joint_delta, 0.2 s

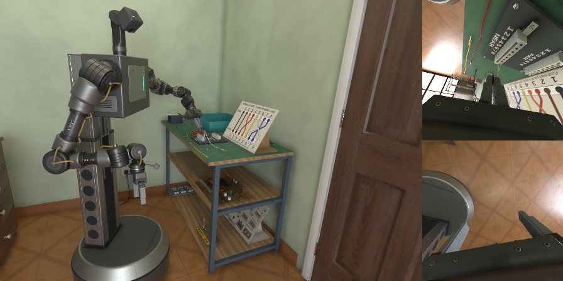R joints -29 9 -3 133 -34 -100 6, 224 -274 703, 11 -19 -98, 56 -80 22, 110. L joints -26 73 13 126 -46 -3 63, 400 382 889, 48 -51 -71, 73 68 1, 5. Torso joints 731. Base. Camera 593 -1206 1265, -7 96 -28, 100 8 5

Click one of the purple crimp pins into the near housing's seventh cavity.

R498500500503500501500500 L614497375455501492484495 T499 B500500500
